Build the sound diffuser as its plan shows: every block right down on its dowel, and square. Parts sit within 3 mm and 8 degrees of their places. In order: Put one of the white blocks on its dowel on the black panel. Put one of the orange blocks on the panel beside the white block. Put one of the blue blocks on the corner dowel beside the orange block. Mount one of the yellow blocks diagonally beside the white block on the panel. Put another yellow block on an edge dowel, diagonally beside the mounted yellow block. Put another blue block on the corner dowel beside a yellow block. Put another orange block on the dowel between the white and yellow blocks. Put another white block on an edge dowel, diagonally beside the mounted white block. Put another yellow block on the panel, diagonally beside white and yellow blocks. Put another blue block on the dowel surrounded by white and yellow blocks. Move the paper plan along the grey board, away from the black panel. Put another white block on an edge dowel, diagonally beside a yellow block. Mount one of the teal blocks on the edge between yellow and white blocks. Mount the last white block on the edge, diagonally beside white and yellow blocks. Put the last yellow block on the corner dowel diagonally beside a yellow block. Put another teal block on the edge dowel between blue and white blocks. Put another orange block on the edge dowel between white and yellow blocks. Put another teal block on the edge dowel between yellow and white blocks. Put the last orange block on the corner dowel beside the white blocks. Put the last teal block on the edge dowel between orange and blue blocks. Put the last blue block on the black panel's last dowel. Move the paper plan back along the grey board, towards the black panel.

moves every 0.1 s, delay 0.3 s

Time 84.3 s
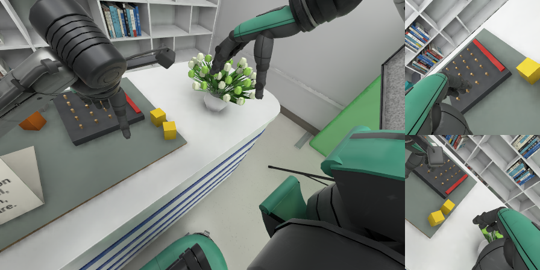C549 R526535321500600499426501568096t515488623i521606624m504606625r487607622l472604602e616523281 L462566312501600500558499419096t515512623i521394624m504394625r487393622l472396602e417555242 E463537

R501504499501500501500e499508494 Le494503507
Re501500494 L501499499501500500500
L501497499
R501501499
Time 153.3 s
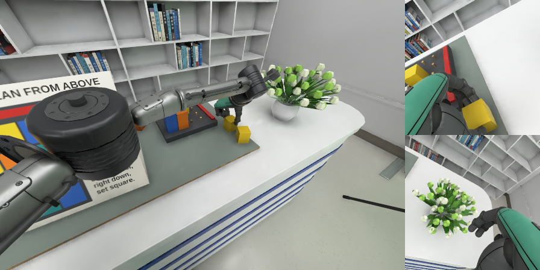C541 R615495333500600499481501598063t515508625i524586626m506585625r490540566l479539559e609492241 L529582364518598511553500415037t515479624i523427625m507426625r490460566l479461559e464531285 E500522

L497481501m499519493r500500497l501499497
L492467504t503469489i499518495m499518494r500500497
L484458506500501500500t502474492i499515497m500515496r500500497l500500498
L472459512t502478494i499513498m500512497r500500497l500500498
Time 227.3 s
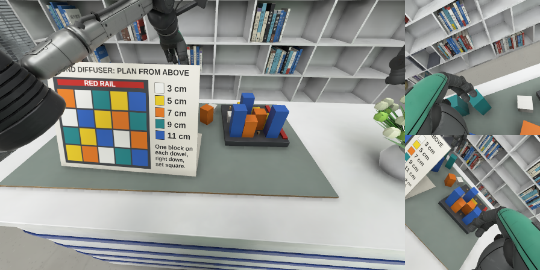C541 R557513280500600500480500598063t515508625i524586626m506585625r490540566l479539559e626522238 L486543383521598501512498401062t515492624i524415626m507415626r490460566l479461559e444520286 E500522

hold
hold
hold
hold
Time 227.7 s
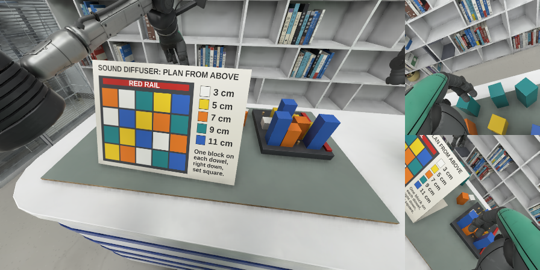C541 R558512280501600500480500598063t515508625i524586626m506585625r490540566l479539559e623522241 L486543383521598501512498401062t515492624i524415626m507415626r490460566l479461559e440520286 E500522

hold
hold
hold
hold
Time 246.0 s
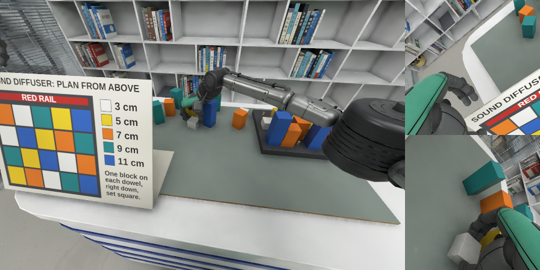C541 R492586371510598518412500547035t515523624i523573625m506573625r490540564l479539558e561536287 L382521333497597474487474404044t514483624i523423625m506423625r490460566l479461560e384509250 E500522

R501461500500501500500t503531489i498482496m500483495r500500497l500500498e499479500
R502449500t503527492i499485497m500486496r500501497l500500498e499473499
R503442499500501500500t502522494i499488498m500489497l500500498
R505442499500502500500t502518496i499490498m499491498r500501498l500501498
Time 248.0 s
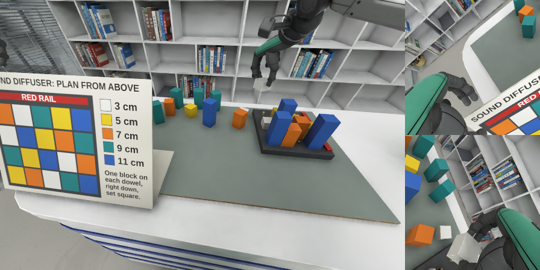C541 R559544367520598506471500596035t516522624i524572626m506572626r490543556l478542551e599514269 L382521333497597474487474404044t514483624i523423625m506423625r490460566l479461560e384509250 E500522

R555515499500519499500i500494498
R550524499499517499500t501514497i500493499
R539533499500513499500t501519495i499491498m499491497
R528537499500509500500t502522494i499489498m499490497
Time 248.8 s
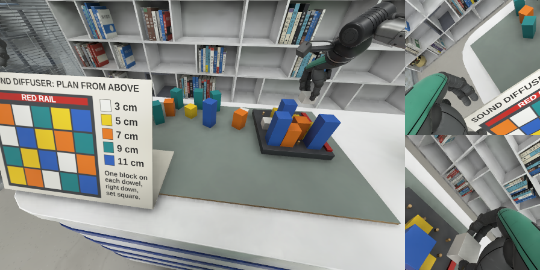C541 R594560365520598497512500599035t516523624i524572625m506572625r490543556l478542551e608521262 L382521333497597474487474404044t514483624i523423625m506423625r490460566l479461560e384509250 E500522

R500501499
Rt501520495
hold
hold
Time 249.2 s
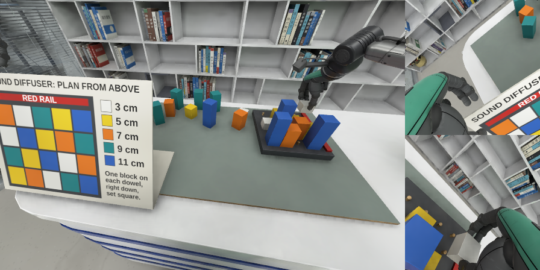C541 R595565366521598497513500599035t516523624i524572625m506572625r490543556l478542551e609521262 L382521333497597474487474404044t514483624i523423625m506423625r490460566l479461560e384509250 E500522

R500501500501499499500
R500507501502498499500
R501515501t501519495i499490498m500491497
R500520500
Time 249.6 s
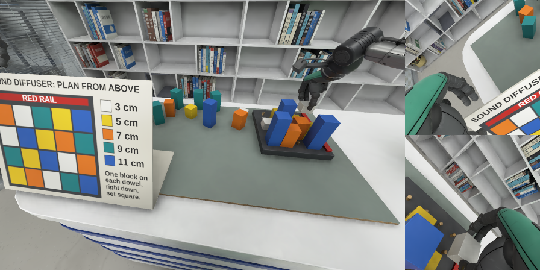C541 R595565366521598498513500599035t515523624i524572625m506572625r490543556l478542551e609521262 L382521333497597474487474404044t514483624i523423625m506423625r490460566l479461560e384509250 E500522

R500522499
R499521499
R500517500
R500513500
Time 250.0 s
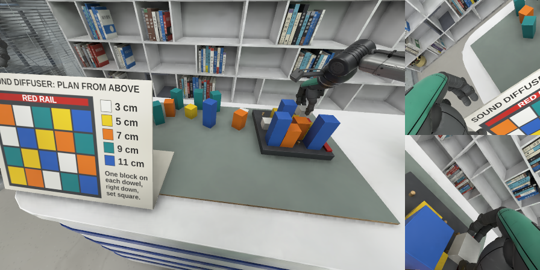C541 R595573366522598499511498599035t515523624i524572625m506572625r490543556l478542551e610524262 L382521333497597474487474404044t514483624i523423625m506423625r490460566l479461560e384509250 E500522

R500511500
R500508499
R500504500
hold
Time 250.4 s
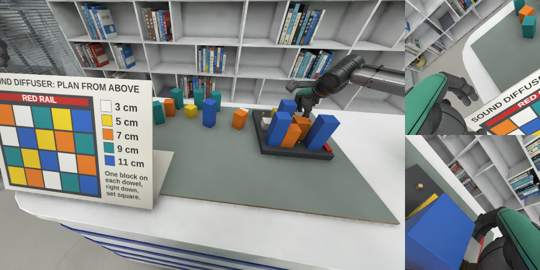C541 R595579366522598499511498599035t515523624i524572625m506572625r490543556l478542551e610526262 L382521333497597474487474404044t514483624i523423625m506423625r490460566l479461560e384509250 E500522

R500500500
hold
Rt502515497i499493499m500493498 L500498500t501504500i500497500m500497500
Rt501505499i500497499m500498499 L501490499t501509500i500491500m500491500
R500499500t500499500i500501500m500501500 L503482496
Rt500499500i500501500m500501500 L513482483502501500500
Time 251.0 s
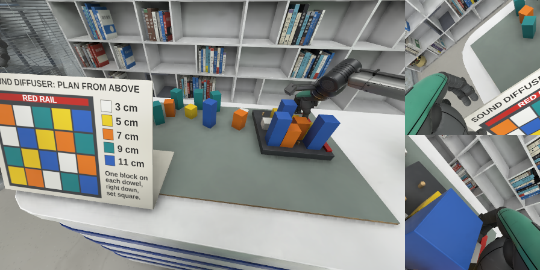C541 R595580366522598499511498599035t515523624i524572625m506572625r490543556l478542551e610527262 L382521333497597474487474404045t515483624i524423625m506423625r490460566l479461560e385509250 E500522

Rt500498500i500502500m500502500 L523489468504501499500
R500498499t500498500i500503500m500502500 L530498456506502499500
R500496499t500494500i500505500m500505500r500499501l500499501 L533506453506502499500
R500491500t500489500i500510500m500510500r500499502l500500503 L535512452506502498500
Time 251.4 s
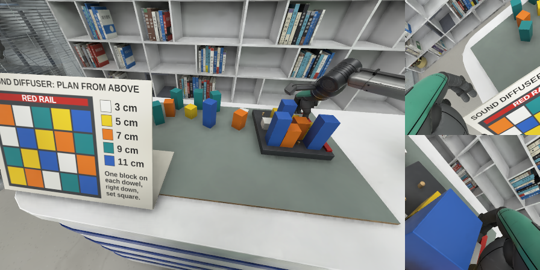C541 R595580366521598499511499599039t515520624i524574625m506574625r490543556l478542551e610527262 L386515327497597477487477404062t515491624i524415625m506415625r490460566l479461560e382510245 E500522

R499485501500501501500t500490500i500509500m500509500r500498506l500499504 L535513453506502498500
R496476507501502504500r500499504l501497504e494489506 L534513452506502498500
R492470515502504507500r500498504l501498505e489489510 L534513452505502498500
R487471525503507511500r500498503e481493519 L534515453505502498500
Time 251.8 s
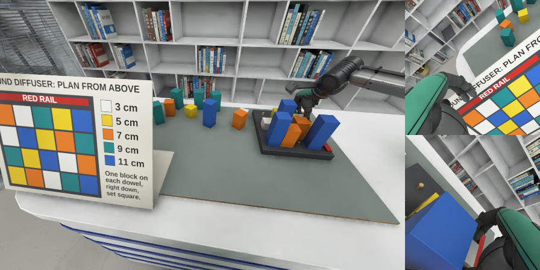C541 R595577366521598499512498599057t515511624i524583626m507583625r490541558l478541554e610526262 L400519308497599487484486402062t515492624i524414625m506414625r490460566l479461560e373521229 E500522

R483479531503509515500r500499503e475498524 L533517454505502498500
R482486534503510517500l501500502e471500525 L530519459505501498500
R482488534503509516500r500500502 L526519465504501498500e500520471
R484490531503509514500r500501502 L519519475502501499500
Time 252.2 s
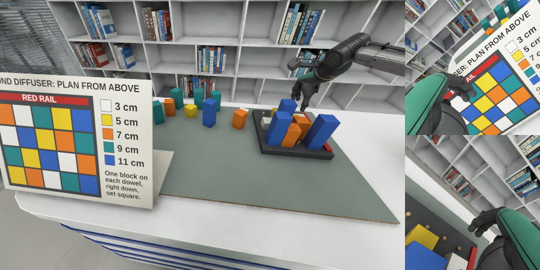C541 R590566375507600501520498598062t515508624i524585625m507585625r490539563l478539558e603523268 L413525290498600495481495402062t515492624i524414625m506414625r490460566l479461560e371531216 E500522

R485491527503508512500 L511516484501501499500
R490495520503506509500 L505511493
R493496515502504506500
R497497508502502504500
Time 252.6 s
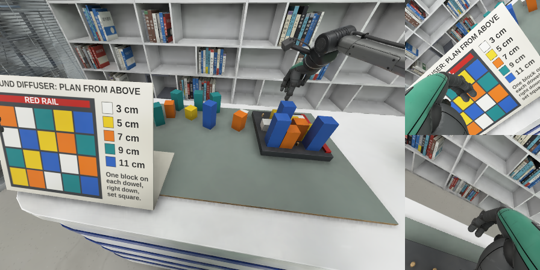C541 R582563389485599505534500594062t515508624i524585625m507585625r490540566l479539560e589524279 L421534279500600500480500402062t515492624i524414625m506414625r490460566l479461560e371539208 E500522

hold
hold
hold
hold
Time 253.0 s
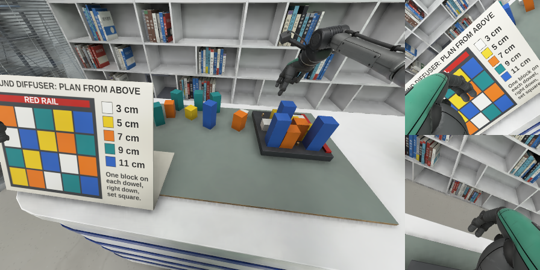C541 R581562392480598508536500593062t515508624i524585625m507585625r490540566l479539560e584525281 L421534279500600500480500402062t515492624i524414625m506414625r490460566l479461560e371539207 E500522

hold
L500500499 B500501501
B501508510
B503520527
B505533545
B505543558
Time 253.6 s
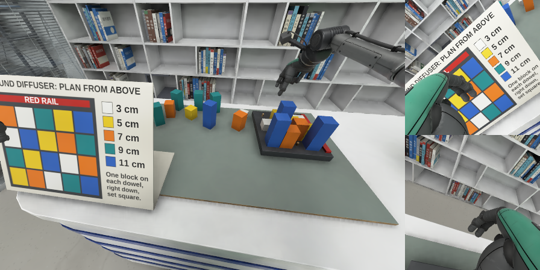C541 R581562392480598508536500593062t515508624i524585625m507585625r490540566l479539560e583525281 L421534279500600500480500402062t515492624i524414625m506414625r490460566l479461560e370539207 E500522

B505547564
B505545562
B504537552
B503526535
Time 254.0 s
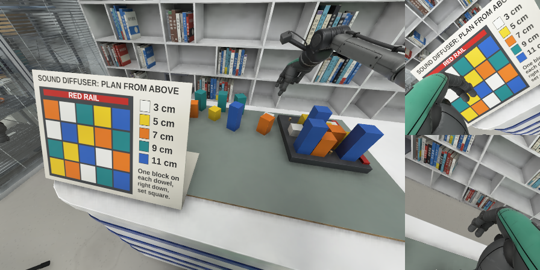C541 R581562392480598508536500593062t515508624i524585625m507585625r490540566l479539560e579525283 L421535279500600500480500402062t515492624i524414625m506414625r490460566l479461560e368539204 E500522

B502512516
hold
hold
hold
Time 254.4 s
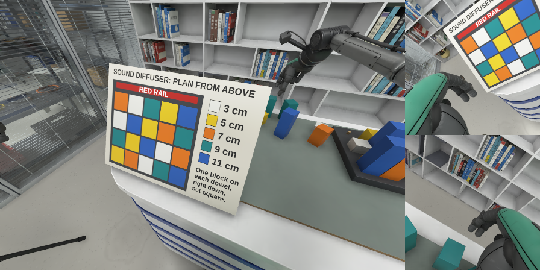C541 R581561392481598508536500593062t515508624i524585625m507585625r490540566l479539560e585525281 L421535279501600500480500402062t515492624i524414625m506414625r490460566l479461560e373539206 E500522

hold
hold
hold
hold
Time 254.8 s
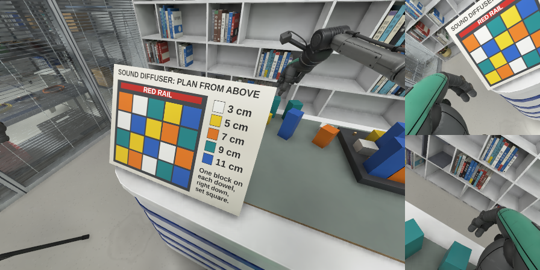C541 R581562392480598508536500593062t515508624i524585625m507585625r490540566l479539560e584525281 L421534279500600500480500402062t515492624i524414625m506414625r490460566l479461560e371539207 E500522

hold
hold
hold
R499504499
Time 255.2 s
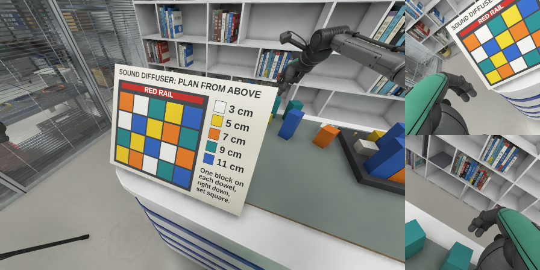C541 R581562392480598508536500593062t515508624i524585625m507585625r490540566l479539560e584525281 L421534279500600500480500402062t515492624i524414625m506414625r490460566l479461560e371539207 E500522

R499509499
R499512499
R498511499500499500500
R498507499
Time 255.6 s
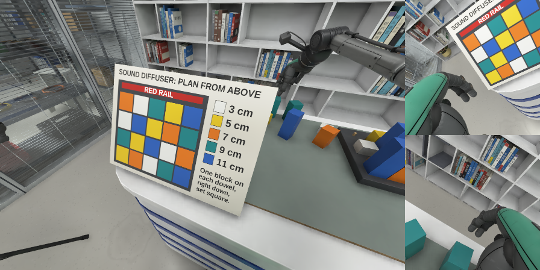C541 R581564392480598508536500593062t515508624i524585625m507585625r490540566l479539560e584525281 L421534279500600500480500402062t515492624i524414625m506414625r490460566l479461560e371539207 E500522

hold
hold
hold
R501505500t500506500i500495500m500494500
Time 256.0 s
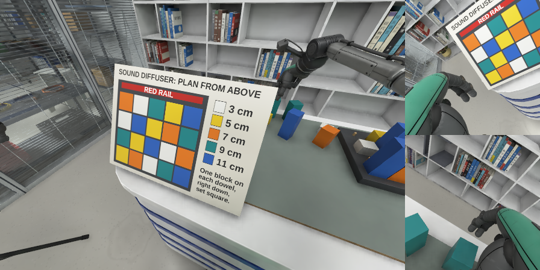C541 R580567392480598508535500594062t515508624i524585625m507585625r490540566l479539560e586527280 L421534279500600500480500402062t515492624i524414625m506414625r490460566l479461560e371539207 E500522

R501511500t500512500i500489500m500489500
R501515500t500512500i500488500m500488500
R500513500t500510500i500489500m500495500
R500507500t500503500i500494500m500495500
Rt500498500i500499500m500499500
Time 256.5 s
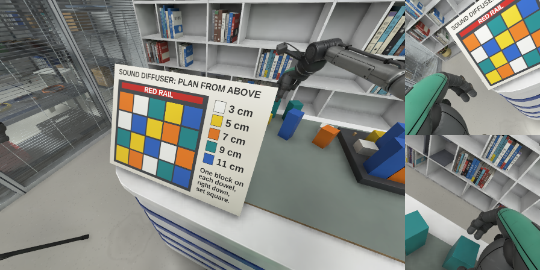C541 R580571392480598507535500594040t515519624i524574626m507574625r490540566l479539560e586528280 L421534279500600500480500402062t515492624i524414625m506414625r490460566l479461560e371539206 E500522

Rt501514497i499492498m500492498r500500499l500500499
R500499499t503531491i498485496m499486495r500500497l500500497
R500490497t504538486i498481494m499483493l501500497
R499478494t503534488i498483495m499485494r500500497
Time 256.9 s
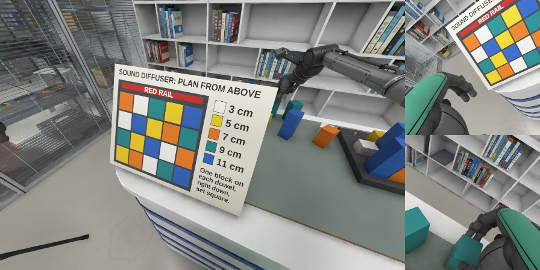C541 R580572392480598508535500594037t515520624i524572625m507572625r490540566l479539560e586529281 L421534279500600500480500402062t515492624i524414625m506414625r490460566l479461560e371539207 E500522

R497462488t503532489i498482495m499484494r500500497l501501497
R497452481t503528491i498484496m500485495e518477488
R503449473500501499500t502524493i498486497m500487496r500500497l500500498e525476481
R511453467t502519495i498489497m500490497r500501497l500500498e529480477
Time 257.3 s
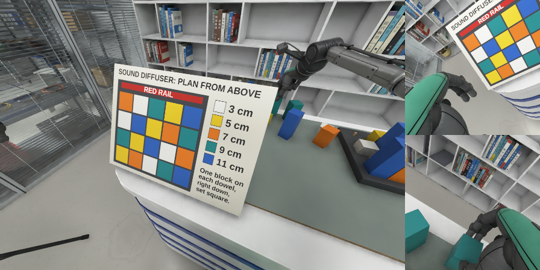C541 R580565389480598508535500594034t515522624i524571625m506571625r490540562l479539556e589526278 L421534279500600500480500402062t515492624i524414625m506414625r490460566l479461560e371539206 E500522

R521462462t501516496i499491498m499492498l500500498e534488471
R530470459t501513497i499492498m499493498r500501498l500501498e536492466
R537477458t501512498i499493499r500501498l500501498
R541481459t502515497i499492498
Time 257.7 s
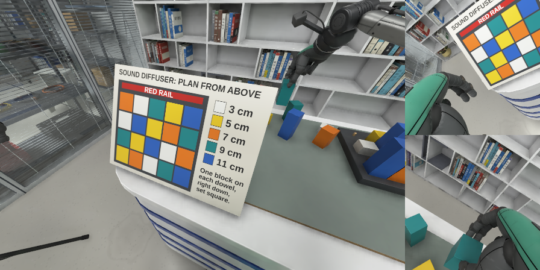C541 R583547377481598508536499593035t515521624i524571625m506571625r490541558l479540553e601519269 L421535279500600500480500402062t515492624i524414625m506414625r490460566l479461560e371539206 E500522

R544484462t502520496i499490498m500491498r499501499l500501499
R545486463t502522495i499489498m500490498r499501499
R547487464m500490497
R547488464t502520495r500501499
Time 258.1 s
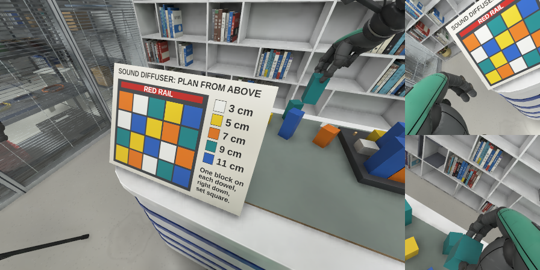C541 R601538359481598508536499593035t515521624i524571625m506571625r490542556l478541551e614518255 L421534279500600500480500402062t515492624i524414625m506414625r490460566l479461560e371539207 E500522

R548489465500501500500t501518496i499490498m500491497
R548489465t501516497i499491498m500492498e512504472
R548491466t501515497i499492498m500493498e510503474
R548493466t501514497
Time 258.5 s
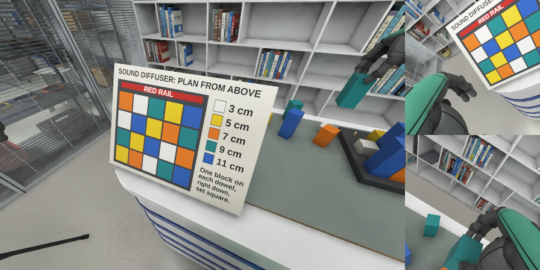C541 R620533345481598509537499593035t515521624i524571626m507571626r490543556l478542551e621521242 L421534279500600500480500402062t515492624i524414625m506414625r490460566l479461560e371539206 E500522

R549496467t501513498i499493499m499494498
R550498468
R549504469
R547512469500501499500m500494498
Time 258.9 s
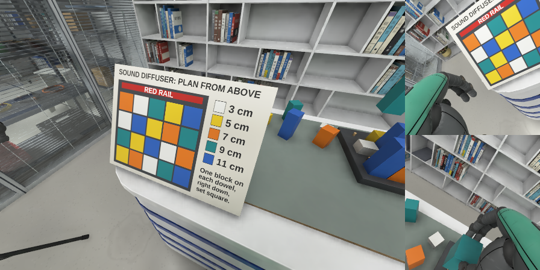C541 R637532333481598509537499593035t515521624i524571626m507571626r490543556l478542551e625524233 L421534279500600500480500402062t515492624i524414625m506414625r490460566l479461560e371539207 E500522

R540522473t501512497m500495498
R531529479t501511498i500494499
R520529486
R512523491t501514497i499493498
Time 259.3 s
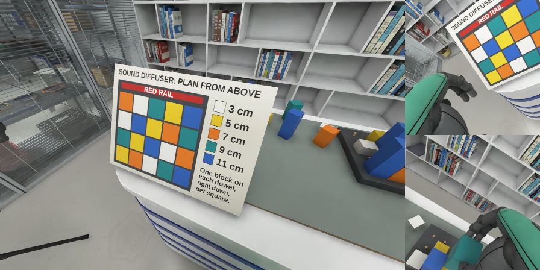C541 R657538320482598509538499593035t515520624i524571626m506571625r490543556l478542551e627528225 L421534279500600500480500402062t515492624i524414625m506414625r490460566l479461560e371539207 E500522

R505512496t501515497m500494498
Ri499492498m500493498
Rt502517496i499491498m500492498
Rt502519496i499490498m500491498
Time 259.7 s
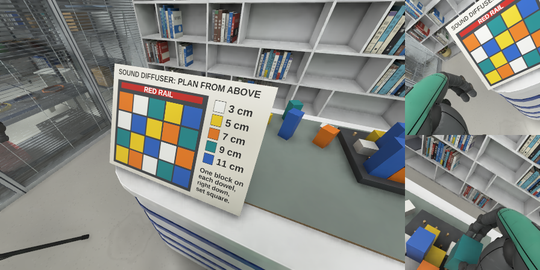C541 R661546316482598509538499593035t515521624i524571626m506571625r490543556l478542551e627531220 L421534279500600500480500402062t515492624i524414625m506414625r490460566l479461560e371539207 E500522

hold
hold
Rt501517496i499491498m500492497
R499499500t501516496i499492498
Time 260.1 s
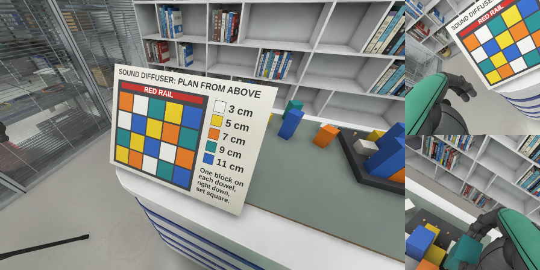C541 R661546316482598509538499593035t515521624i524571626m507571626r490543556l478542551e628531220 L421534279500600500480500402062t515492624i524414625m506414625r490460566l479461560e371539207 E500522

Rt501515497m499493498
hold
Rt502517497
hold
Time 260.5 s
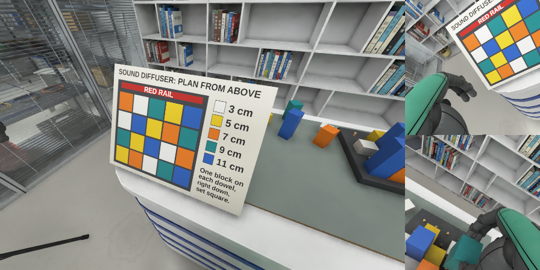C541 R661546316482598509538499593035t515521624i524571625m506571625r490543556l478542551e628531220 L421534279500600500480500402062t515492624i524414625m506414625r490460566l479461560e371539207 E500522

hold
R501502502498501501500
R501506504497501501500t501516496
R501515504t501515497
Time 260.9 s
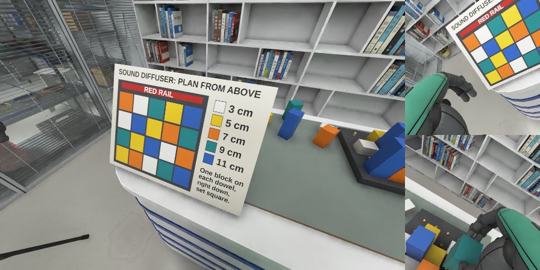C541 R661546316482598509538499593035t515521624i524571625m506571626r490543556l478542551e628531220 L421534279500600500480500402062t515492624i524414625m506414625r490460566l479461560e371539207 E500522

R500523501499500500500
R499529498
R498528498
R499523499
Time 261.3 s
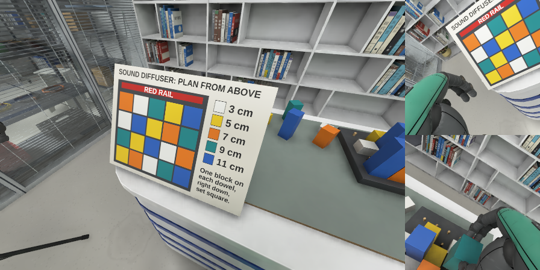C541 R661551317481598506539502592035t515521624i524571625m506571626r490543556l478542551e628531221 L421534279500600500480500402062t515492624i524414625m506414625r490460566l479461560e371539206 E500522

R500516500
R500513500
R500511500
R500510500
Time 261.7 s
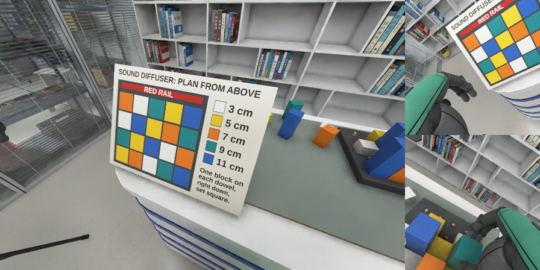C541 R661561317481598506539502592035t515521624i524571625m506571626r490543556l478542551e628533218 L421534279500600500480500402062t515492624i524414625m506414625r490460566l479461560e371539206 E500522

R500509500
R500507500
hold
hold
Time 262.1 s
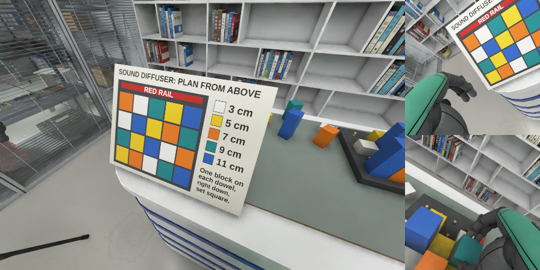C541 R661566317481598506539502592035t515521624i524571625m506571626r490543556l478542551e628533217 L421534279500600500480500402062t515492624i524414625m506414625r490460566l479461560e371539207 E500522

hold
R500500500t500511498i500494499m500495498
R499499500t500504500i500498500m500498500
Rt500499500i500501500m500501500
Rt500499500i500501500m500501500
R500499500t500498500i500502500m500502500
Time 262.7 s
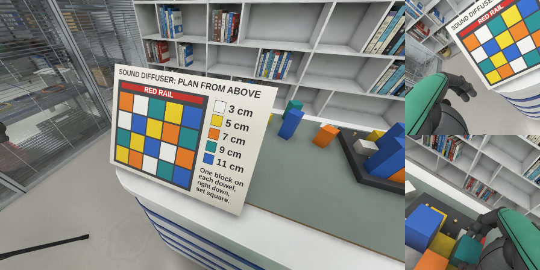C541 R661566317481598506539502592037t515520625i524572626m506572626r490543556l478542551e628533217 L421534279500600500480500402062t515492624i524414625m506414625r490460566l479461560e371539207 E500522

R500497500t500498500i500502500m500502500
R500491500t500495500i500506500m500506500r500499501l500499501
R499483501500501500500t500490500i500511500m500511500r500497503l500499504
R492474508499503499500i500510500m500511500r500498506l500499503
R483469518499505498500l501499506
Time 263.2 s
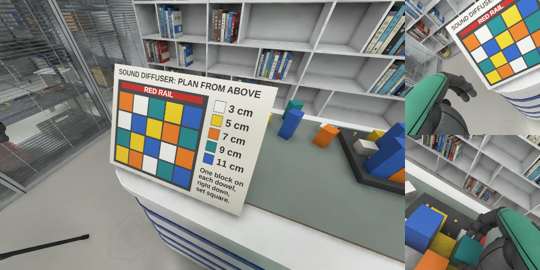C541 R661565317481598506539502592043t515517625i524575626m506575626r490542556l478541551e628533217 L421534279500600500480500402062t515492624i524414625m506414625r490460566l479461560e371539207 E500522

R473474529498507496500r500500503l501499504
R466484537497509495500r500500502l501499504
R462494542497510495500r500500502l500500502e494488532
R462500543498511495500r500500502e492486535
